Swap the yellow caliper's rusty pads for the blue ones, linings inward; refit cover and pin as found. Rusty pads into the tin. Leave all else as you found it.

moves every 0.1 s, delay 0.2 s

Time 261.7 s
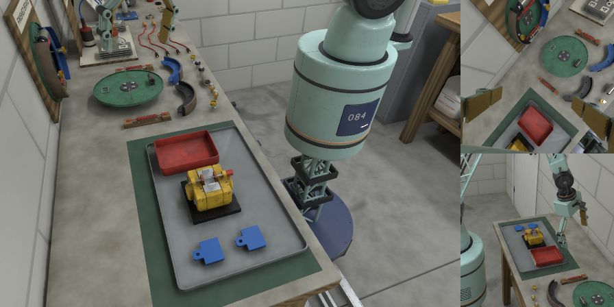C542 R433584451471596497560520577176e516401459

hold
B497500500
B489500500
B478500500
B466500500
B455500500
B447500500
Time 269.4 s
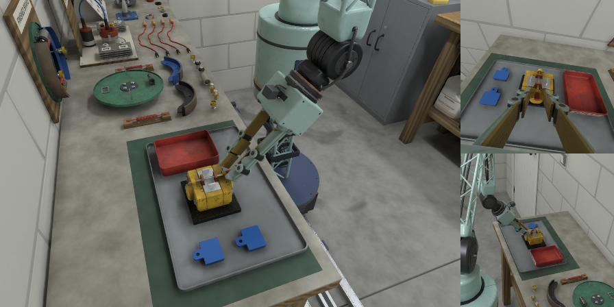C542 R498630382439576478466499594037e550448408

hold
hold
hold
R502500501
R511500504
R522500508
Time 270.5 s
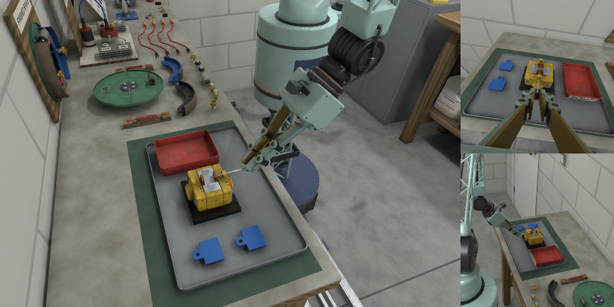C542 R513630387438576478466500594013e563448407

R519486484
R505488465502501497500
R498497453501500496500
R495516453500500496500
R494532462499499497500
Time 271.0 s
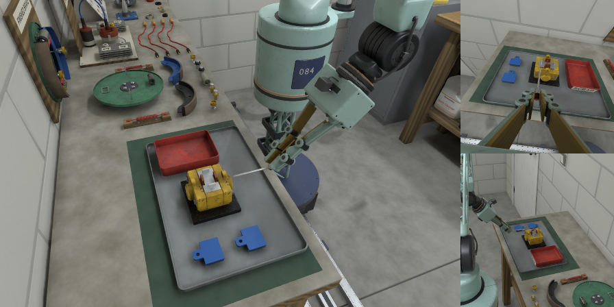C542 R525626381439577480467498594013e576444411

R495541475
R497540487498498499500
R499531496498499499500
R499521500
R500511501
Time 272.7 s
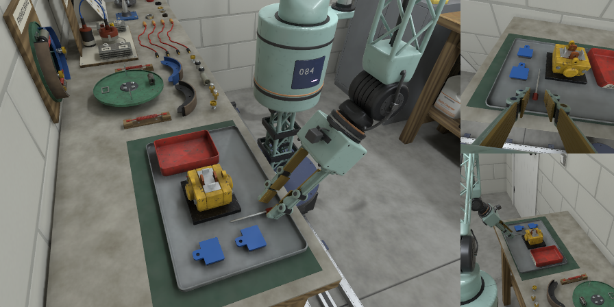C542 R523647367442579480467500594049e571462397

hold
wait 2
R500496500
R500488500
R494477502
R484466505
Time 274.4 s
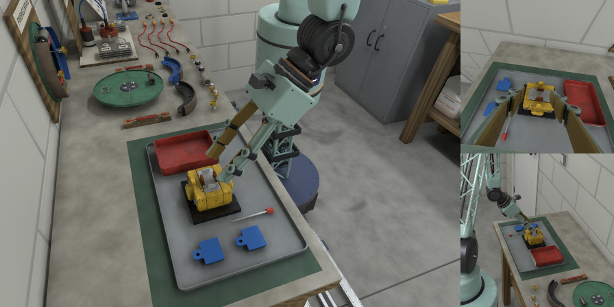C542 R489621377440577478467501594073e543440415

R496513498
R498506499
R499503500
hold
hold
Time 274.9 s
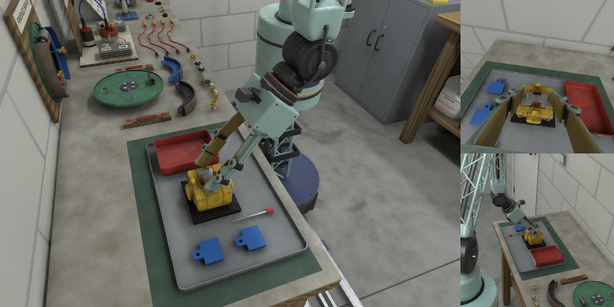C542 R484629377439577479467500594073e538447410

hold
R500500500500500500460
R500500500500500500460
R500500500500500500460
hold
R500500500500500500460
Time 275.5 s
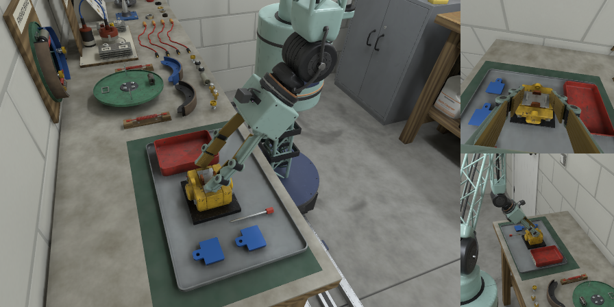C542 R484629377439576479467500594069e538447410

R500500500500500500490
R500498500500500500490
R500488500500500500490
R502477501
R510471504
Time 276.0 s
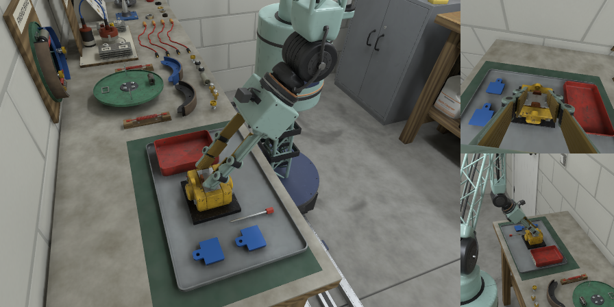C542 R484629377439576479467500594055e538447410

R521475507
R534488511
R542503514
R541520514
R535533513
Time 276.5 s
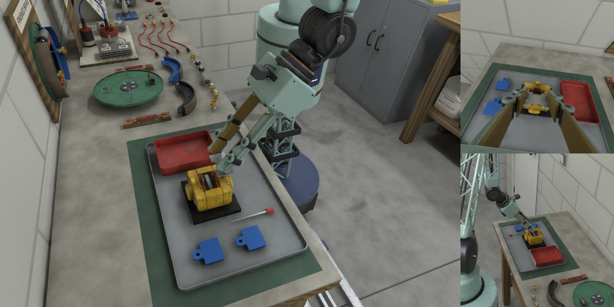C542 R494618381440577478467501594055e546437418

R526543509
R518546506
R511541504
R505533502
R502523501
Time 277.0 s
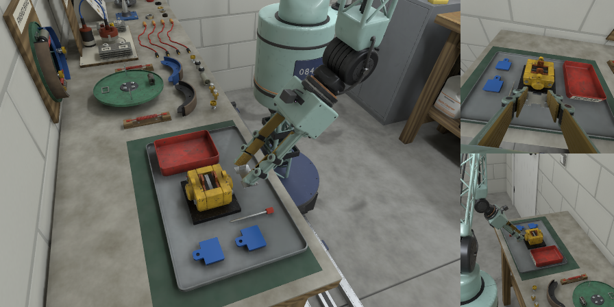C542 R508637386438576479467500595055e560452404

R500516500
R500508500
R500503500
hold
hold
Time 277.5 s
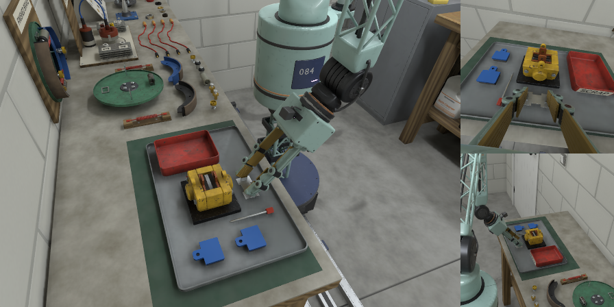C542 R509646386439576479467500594055e561464396

R500501500500500500512
hold
R500500500
hold
hold
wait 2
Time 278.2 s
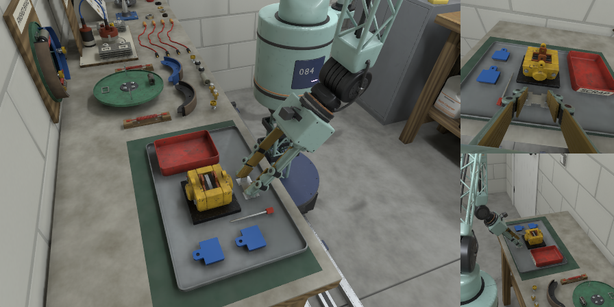C542 R509646386439576479467500594055e561464396

hold
hold
hold
R500496500
R500488500
R495477499
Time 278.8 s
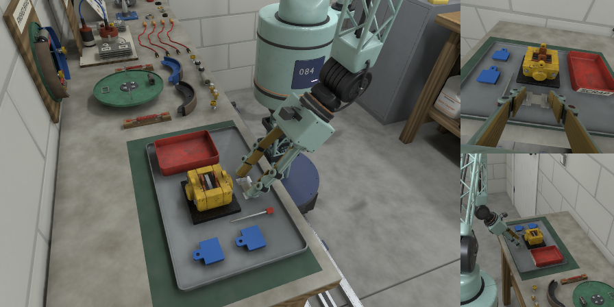C542 R509646386439576479467500594067e561464396

R487466496
R477461492501500499500
R470461489
R467467488500500499500
R468476488500500499500
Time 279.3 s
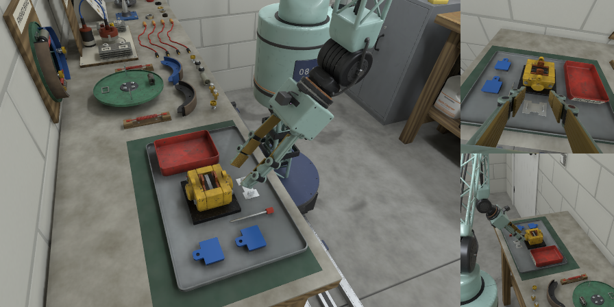C542 R505633384439577479467500594067e556451405

R473490491
R481508493
R489517496
R494516498
R497510499
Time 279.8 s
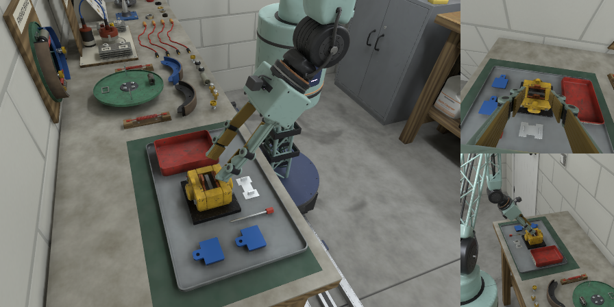C542 R490625379441578480467500594067e543442414

R499505499
R500503500
hold
hold
hold
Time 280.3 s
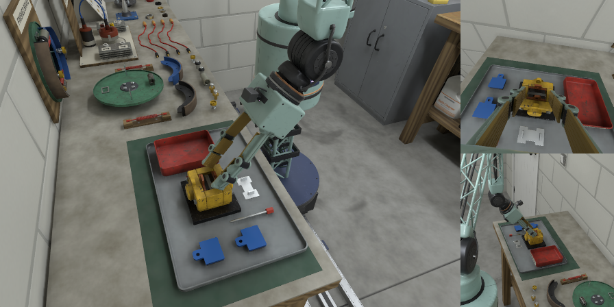C542 R488630379441578479467500594067e541447410

R500500500500500500460
R500500500500500500460
R500500500500500500460
hold
R500500500500500500460
R500500500500500500460
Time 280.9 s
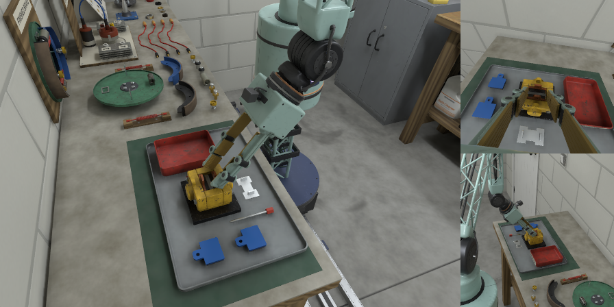C542 R488630379441578479467500594050e541447410

R500500500500500500471
hold
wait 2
R500495500
R500486500
R500474500
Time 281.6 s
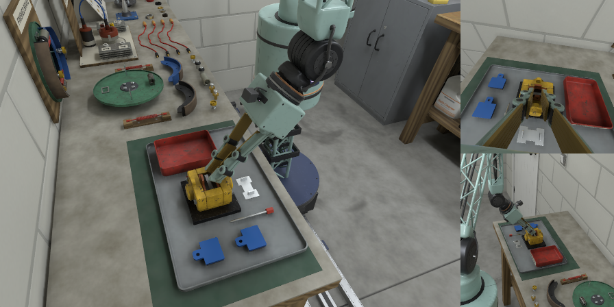C542 R488630379441578479467500594021e541447409

R500466500
R495465506499503498500
R488468515496509494500
R480476522493517488500
R476485526491523481500
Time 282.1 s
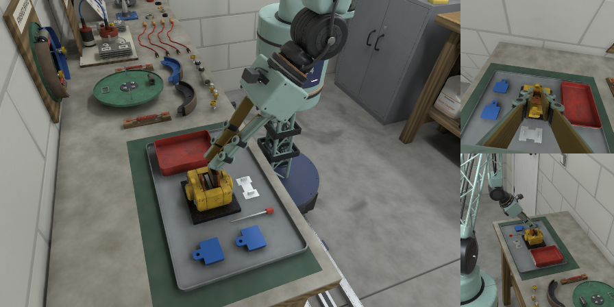C542 R488617379441578480468501595021e542436419

R474492526490526477500
R476497524489526476500
R479501522489525477500
R481505520490522478500
R482507519490518479500
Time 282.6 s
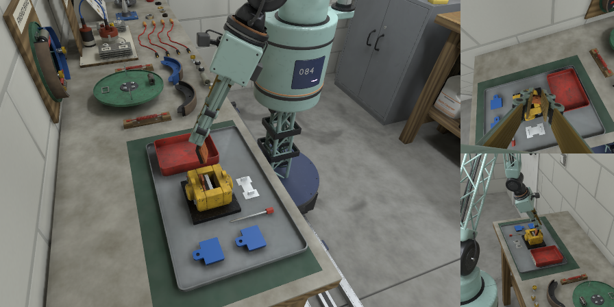C542 R477610392462591485509520598021e524422440

R482508518490515480500
R483509518490513480500
R484512518490515479500
R484514519489519478500
R484517520489523477500
